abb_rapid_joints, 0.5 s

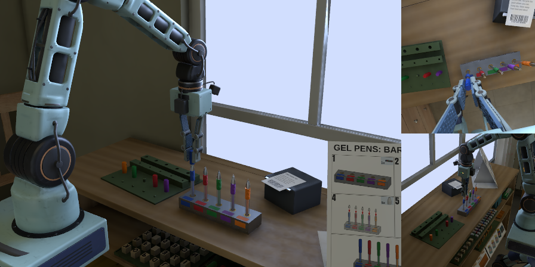R joints 3 13 -11 113 3 53 -14, 438 -93 163, 1 0 -100, -4 -100 0, 13. Torso joints 284. Camera -509 -759 644, 78 52 -34, 56 -83 -1
MoveAbsJ [3.3,13.1,-10.9,113.4,3.3,53.4,-13.6], vmax, fine, tool0;
g_MoveTo 13.5;
Set_torso [283.9];

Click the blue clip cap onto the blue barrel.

MoveAbsJ [3.6,15.6,-10.6,115.3,4.0,49.0,-14.3], vmax, fine, tool0;
g_MoveTo 0.0;
